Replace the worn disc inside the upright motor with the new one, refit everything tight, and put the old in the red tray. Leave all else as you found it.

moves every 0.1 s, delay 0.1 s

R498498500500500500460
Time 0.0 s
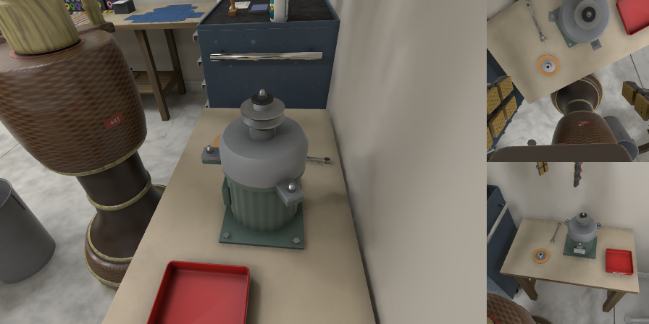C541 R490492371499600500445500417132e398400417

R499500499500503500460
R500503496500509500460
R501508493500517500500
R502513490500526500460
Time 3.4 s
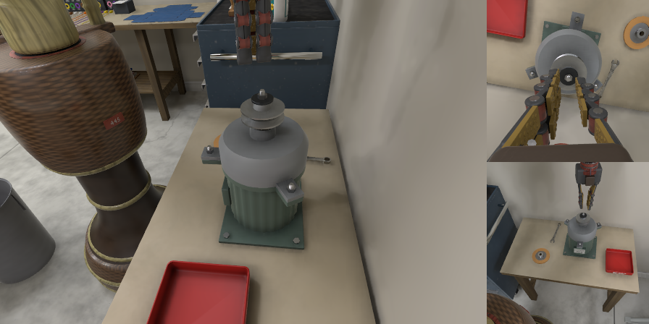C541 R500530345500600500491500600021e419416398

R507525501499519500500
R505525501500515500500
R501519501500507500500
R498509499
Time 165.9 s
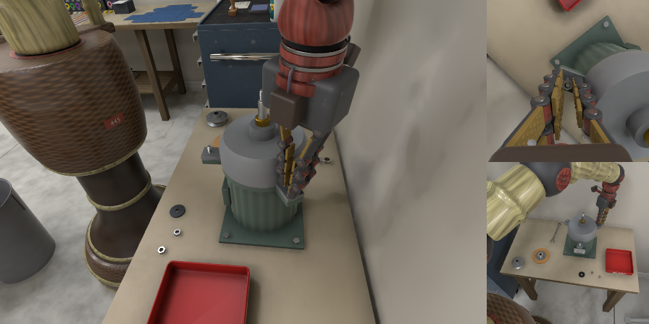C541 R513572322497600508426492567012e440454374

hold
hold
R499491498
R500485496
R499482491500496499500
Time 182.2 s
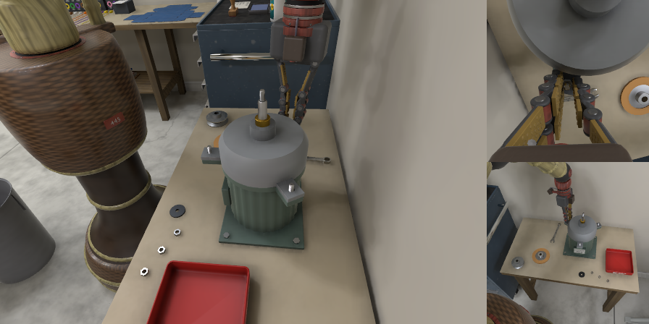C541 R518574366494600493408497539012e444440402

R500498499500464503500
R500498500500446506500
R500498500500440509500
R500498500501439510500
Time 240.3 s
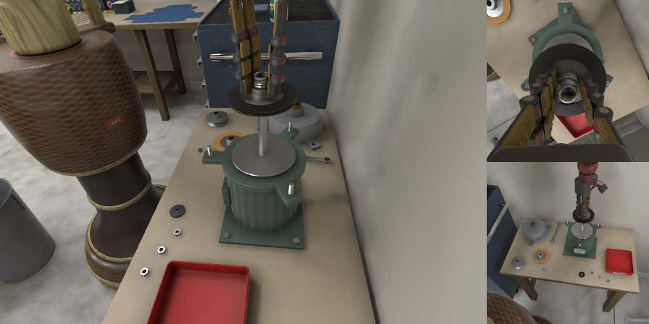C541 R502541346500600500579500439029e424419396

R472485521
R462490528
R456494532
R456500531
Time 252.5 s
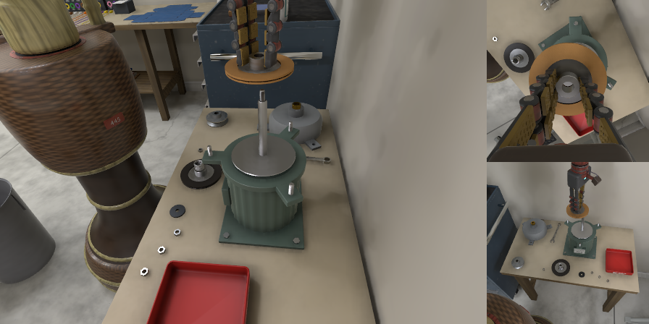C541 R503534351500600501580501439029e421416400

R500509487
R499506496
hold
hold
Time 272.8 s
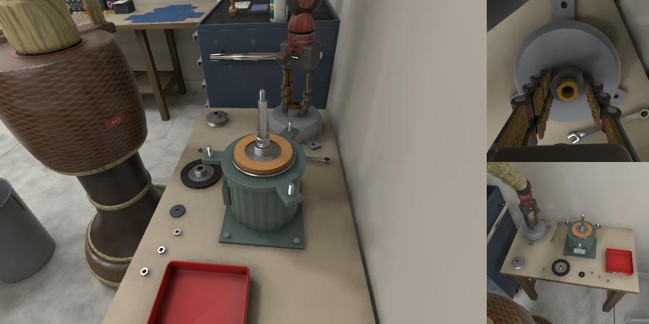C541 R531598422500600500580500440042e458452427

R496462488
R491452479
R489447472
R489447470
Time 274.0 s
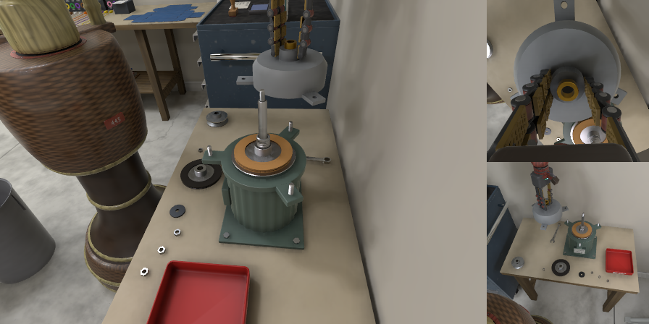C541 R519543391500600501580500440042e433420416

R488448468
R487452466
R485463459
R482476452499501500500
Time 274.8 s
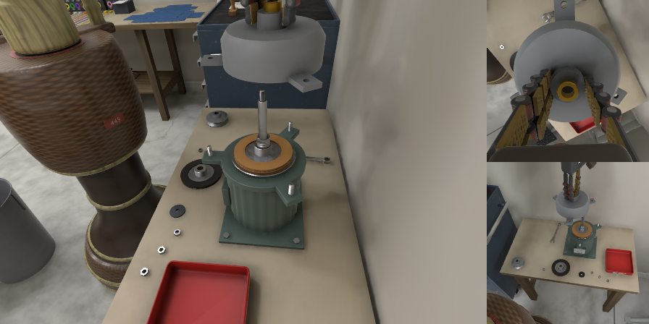C541 R507522356500600500579500439042e420413405

R488504472
R493508486
R497506496
hold
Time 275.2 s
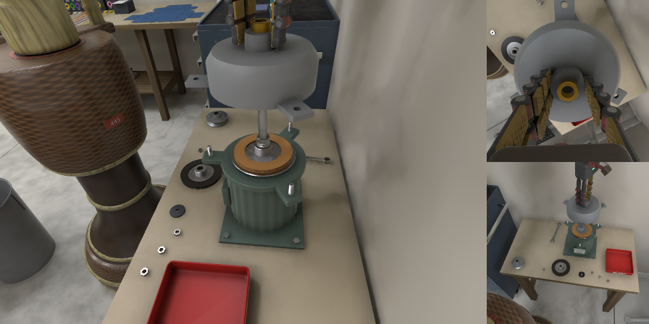C541 R503525346500600500579500439042e420415399

R499496500500500500500
hold
R498498500
R499505499
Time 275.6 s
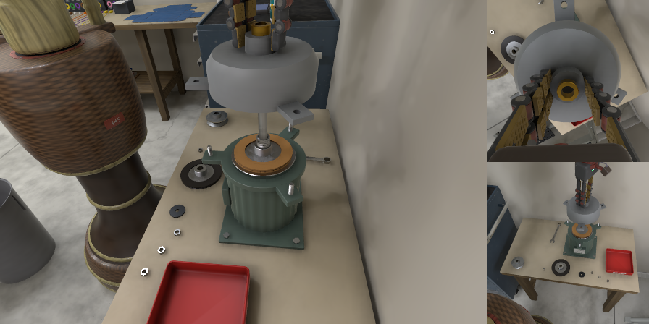C541 R503526346500600500579500439042e420415399

R499514499
R499525499
R499530500
R498529500
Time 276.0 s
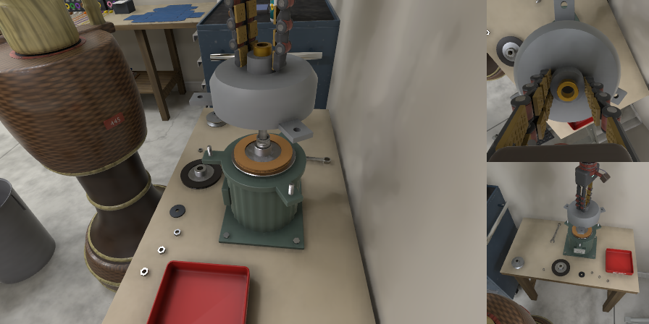C541 R503534345500600500579500439042e422417397

R498522500
R498513500
R497508501
R498502500
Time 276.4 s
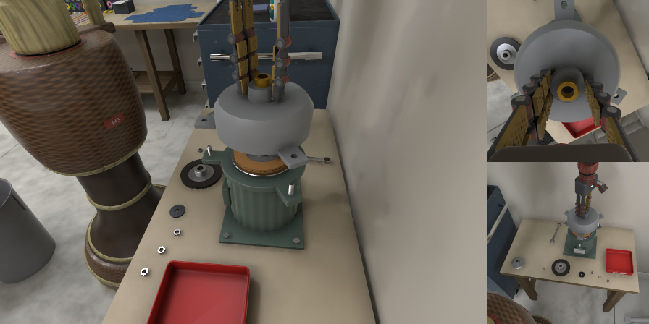C541 R503544346500600500579500439042e425421395

hold
hold
hold
R498502500
R498508500
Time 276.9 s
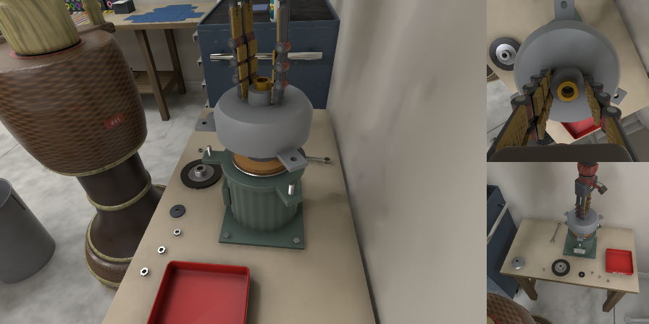C541 R503545346500600500579500439042e425422395

R498513500
R499513500
R499513500
R499513500
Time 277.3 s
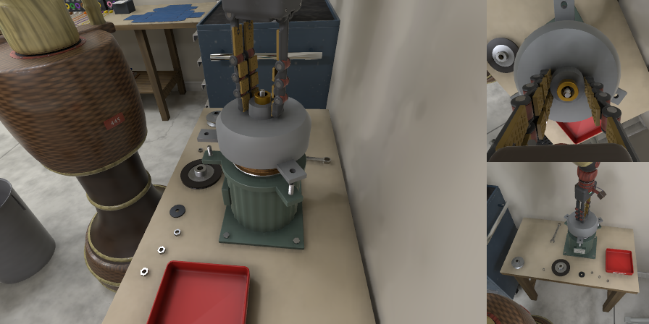C541 R503551346500600500579500439042e427424394

R499511500
R498507500
hold
hold
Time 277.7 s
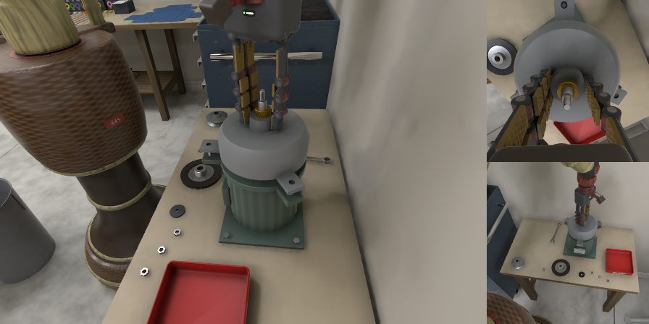C541 R503557346500600500579500439042e429427393

R499496500
hold
hold
R499499500
R499502500
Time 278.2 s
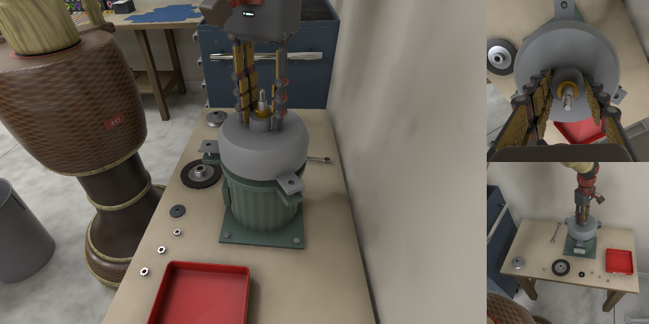C541 R503557346500600500579500439042e429427393

R499505500
R499505500
R498504500
R498503500
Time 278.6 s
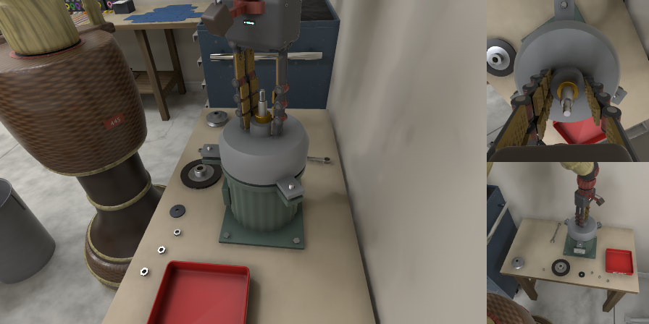C541 R503560346500600500579500439042e430428392

R498501500
hold
hold
R499497500
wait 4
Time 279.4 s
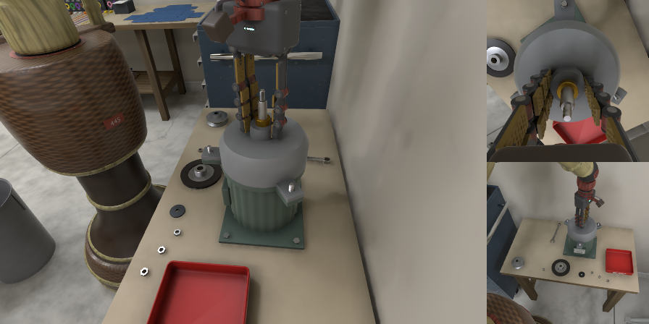C541 R503561346500600500579500439042e431429392

hold
hold
hold
R498498500500500500516
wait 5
R499499500
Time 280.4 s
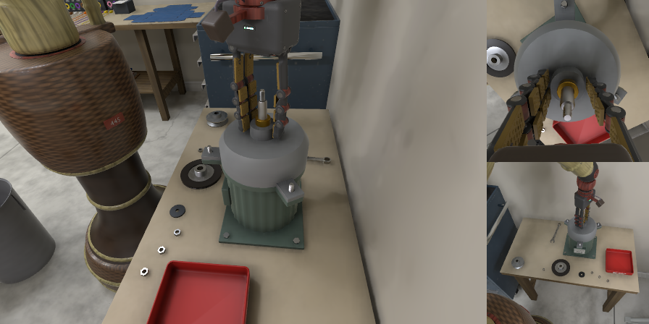C541 R503561346500600500579500439052e431429392

hold
hold
hold
R498491500
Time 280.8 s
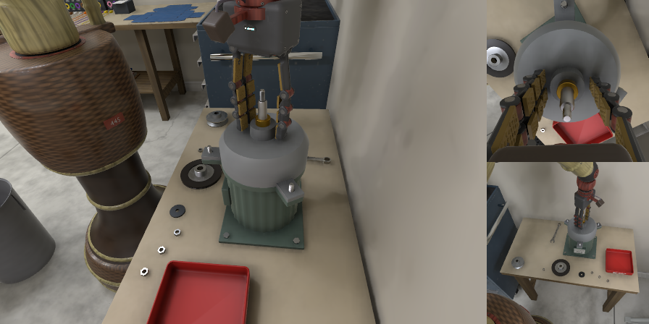C541 R503561346500600500579500439058e431429392

R498482500
R498469500
R498461500
R499457499
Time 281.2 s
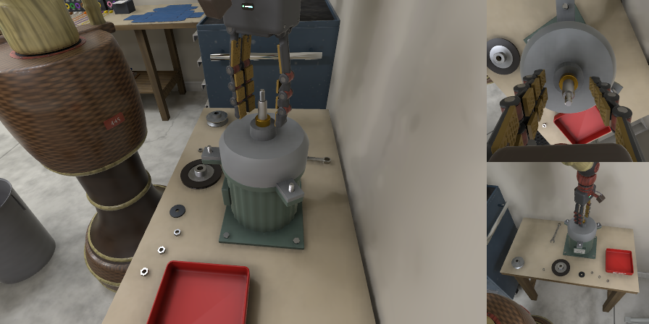C541 R503553346500600500579500439058e429426393

R497463499500500500464
R491474495500503500500
R482487491501507500500
R469501485501513500500
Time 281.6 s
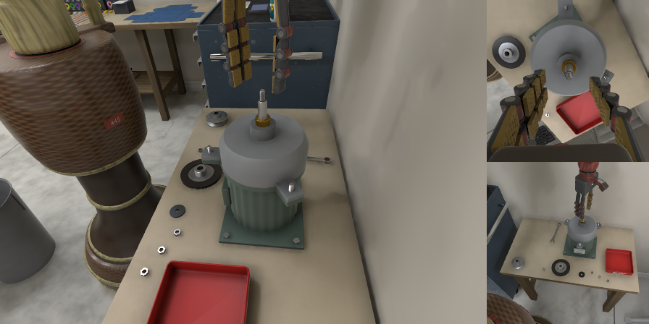C541 R501540345500600500577500437056e423420396

R460512481500517500500
R458526480500521500500
R461537481500522500500
R464546483500523501500
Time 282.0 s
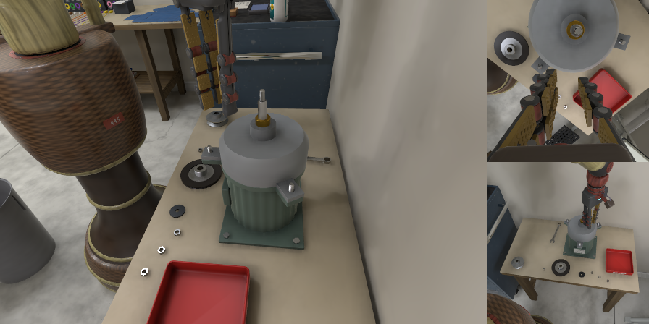C541 R485547337501600500558500419024e417418393

R466548483500522501500
R467549484500522500500
R466548485499522500500
R466547485499522500500
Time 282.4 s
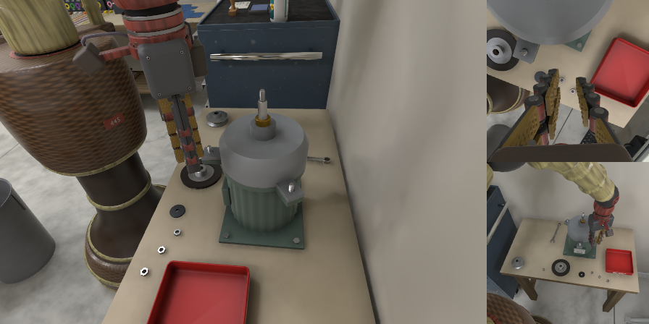C541 R472568330500600501529501404022e417425384

R466548485500522500500
R467548484500522500500
R468548485499521500500
R472545488499518500500
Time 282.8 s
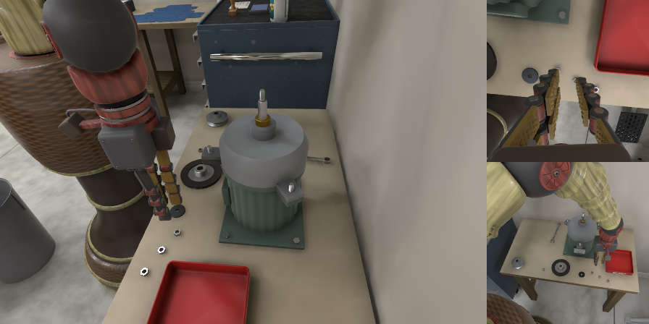C541 R458589323500600501497501400022e416435374

R479540491499514500500
R488530495499508500500
R495520498499503500500
R499509501
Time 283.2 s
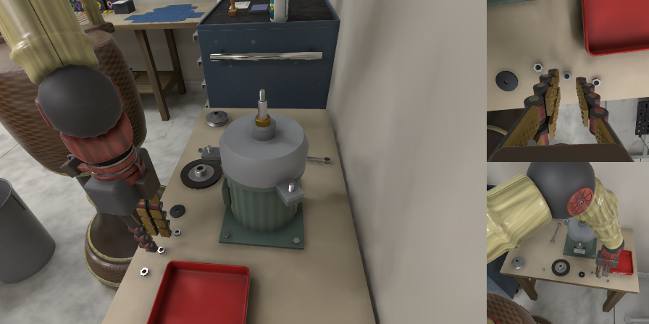C541 R450605320500600501480501402022e416446365

hold
hold
hold
hold
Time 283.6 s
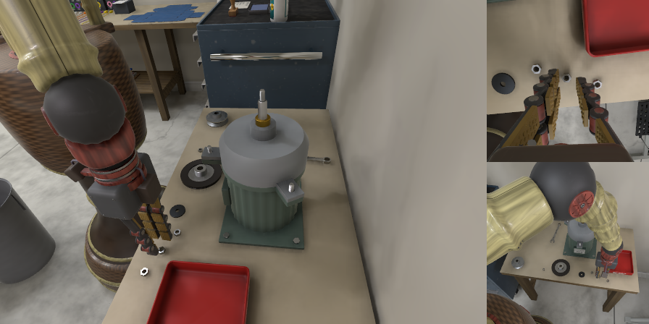C541 R450606320500600500480500402022e416447364

hold
R500498501
R501498502
hold
R500498501
hold
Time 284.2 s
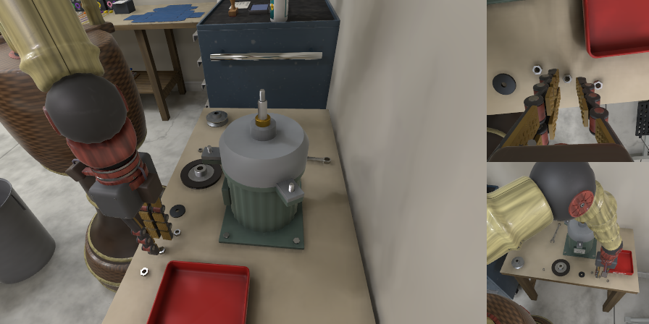C541 R450606320500600500480500402022e417447364

hold
R499499501500504500500
R499499501500508500500
R500500502500511500500
R500500502500513500500
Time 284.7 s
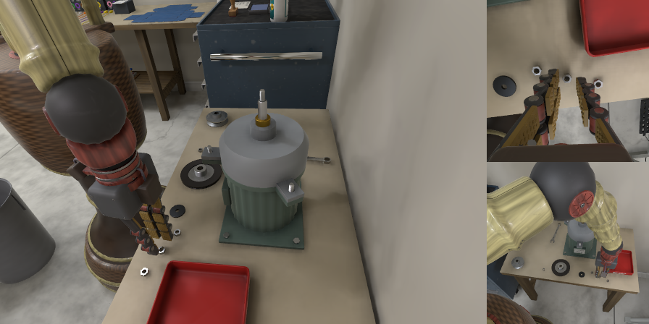C541 R450606320500600500475500403022e417448364

R499501502500516500500
R499501501500518500500
R499502501500519500500
R500503501500518500500
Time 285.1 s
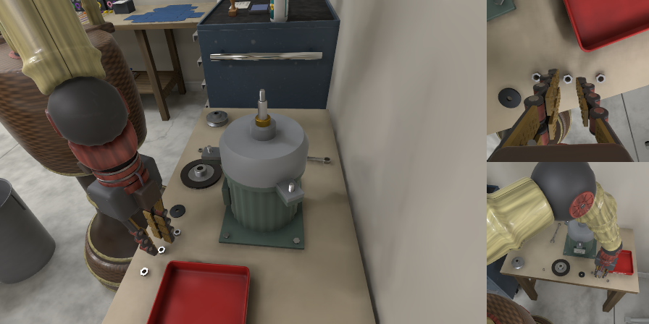C541 R450608321500600501454500411022e417448364

R500504501500516500500
R499505501500513500500
R499507501499508500500
R499510502
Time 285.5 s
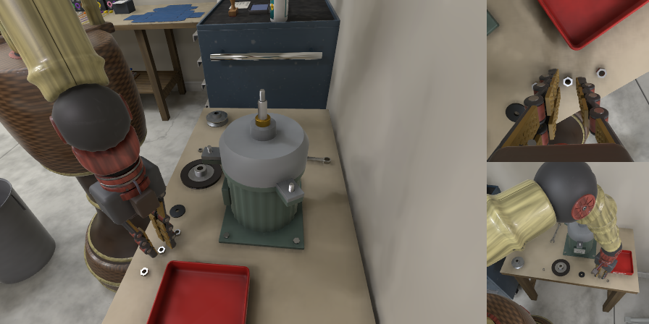C541 R450610320500600501435500424022e418450363

R500507502
hold
hold
R499498500500500500487
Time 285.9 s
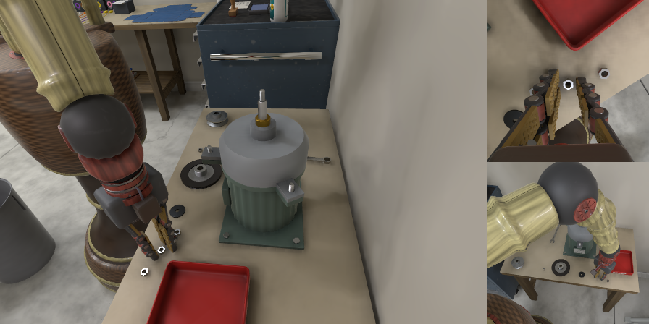C541 R450613321500600500433500426022e418452363

hold
hold
R500498501
hold
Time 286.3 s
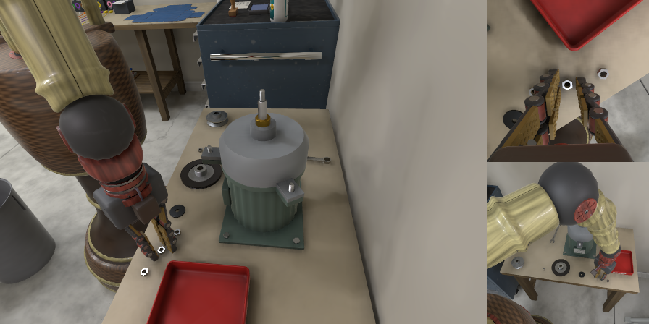C541 R450613321500600500433500426019e418452362

hold
hold
R500498501500500500497
hold
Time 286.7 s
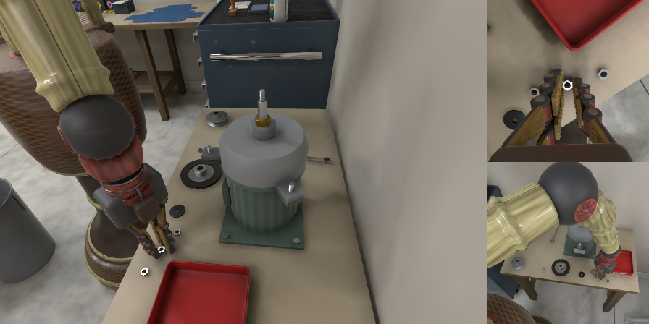C541 R450613321500600500433500426011e418452362

hold
R500489501500498499500
R501480502500495499500
R503475505500487500500
R505476510500477501500
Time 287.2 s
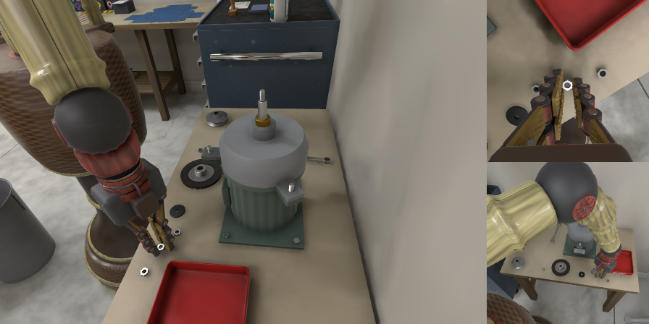C541 R451609320501600500435500424011e417449364

R509475511500468500500
R511473512500463500500
R511473513500460500500
R511472513500459500500
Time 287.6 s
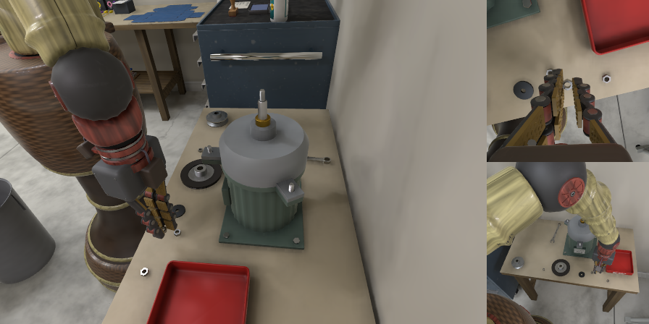C541 R454599325500600500472500404011e417442369

R511472514500459500500
R511472513500460500500
R511472513500460501500
R511472513500459501500
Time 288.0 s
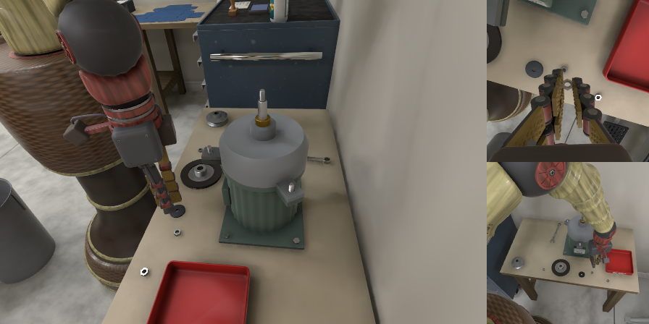C541 R459588330500600500530500405011e417434376

R511472513500459500500
R511472513500460500500
R511472513500460500500
R511472512500459500500
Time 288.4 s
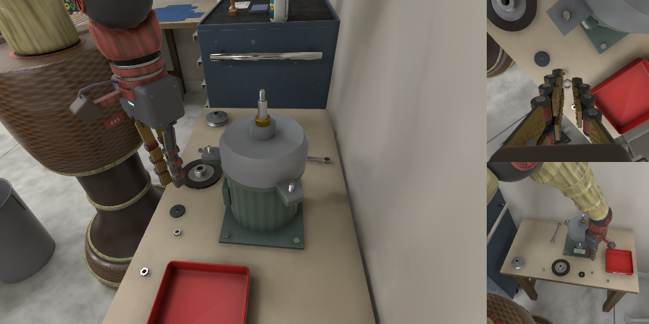C541 R464577335500600500578500437011e416427383

R511472513501459500500
R511473513501460500500
R512476514500460500500
R513480515500460500500
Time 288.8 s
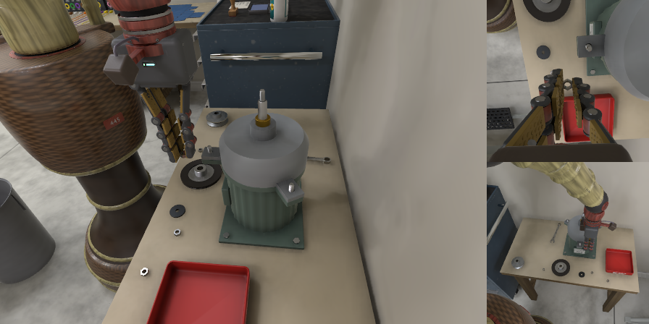C541 R469566340500600500600500491011e414421389

R514487517500462500500
R515495517500466500500
R512506514500473500500
R508514510500482500500
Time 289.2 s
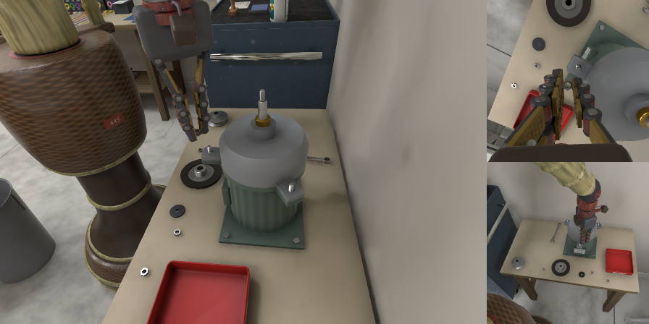C541 R475561347500600500590500544011e415419394

R503519505501491500500
R500518502
R499510500
R499502500
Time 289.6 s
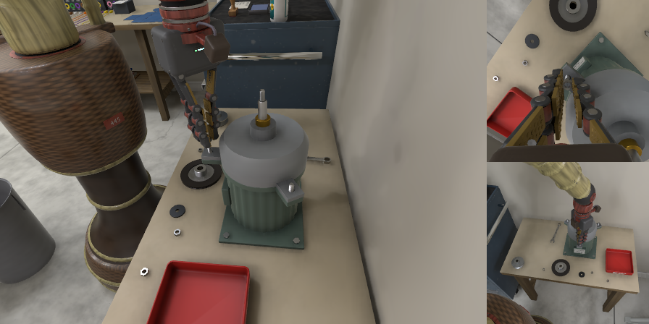C541 R478568349499600500581500559011e419423393

hold
hold
hold
hold
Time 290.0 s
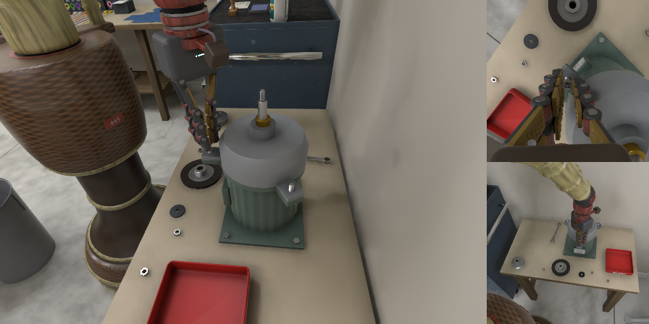C541 R478569349500600500581500559011e420423393

R498499499
hold
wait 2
R499500500
R499502500
